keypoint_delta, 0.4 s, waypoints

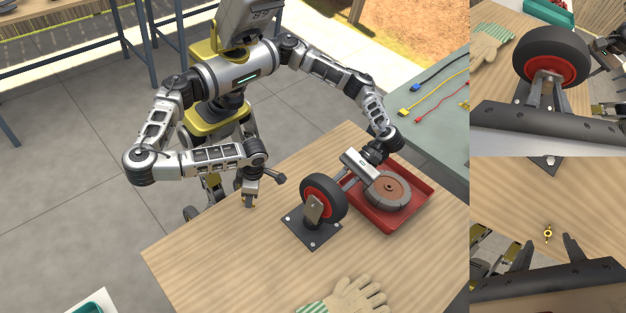R 73 858 548, 0 100 0, -13 0 -99, 58. L 309 770 515, -70 56 -45, -61 -13 78, 23. Base. Camera 918, 2 77 63, 100 -3 0

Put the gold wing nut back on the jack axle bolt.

R499503499497500502499501501 L498499499514503481486497517 B500500500
